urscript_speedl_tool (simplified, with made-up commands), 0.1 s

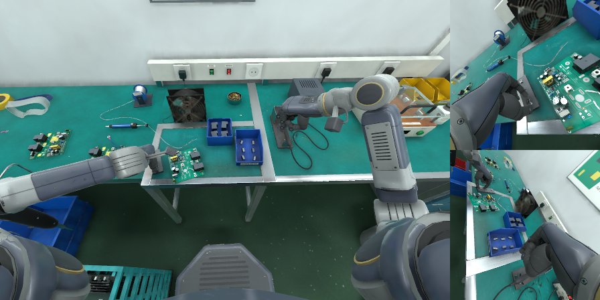R 185 412 378, -11 99 8, -78 -13 61, 0, tips 21 44 80, 17 46 124, 6 43 74, -10 40 66, -22 39 60. L -263 576 339, 0 100 0, 32 0 -95, 10, tips 15 -29 125, 15 -66 126, 6 -43 74, -10 -40 66, -21 -39 59. Base. Head -2 54. Camera 605, 0 81 58, 100 0 0

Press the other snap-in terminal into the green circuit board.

right: speedl(in_tool([0.000, 0.000, 0.000, 0.00, 0.00, 0.00]), a=5)
right: rq_move(255)
right: set_thumb([0.000, 0.000, 0.000])
right: set_index([0.000, 0.000, 0.000])
right: set_middle([0.000, 0.000, 0.000])
right: set_ring([0.000, 0.000, 0.000])
right: set_little([0.000, 0.000, 0.000])
left: speedl(in_tool([0.003, -0.002, 0.011, 0.00, 0.00, 0.00]), a=5)
left: rq_move(228)
left: set_thumb([0.000, 0.000, 0.000])
left: set_index([0.000, 0.000, 0.000])
left: set_middle([0.000, 0.000, 0.000])
left: set_ring([0.000, 0.000, 0.000])
left: set_little([0.000, 0.000, 0.000])
set_base([0.000, 0.000, 0.00])
set_head([0.00, 0.00])
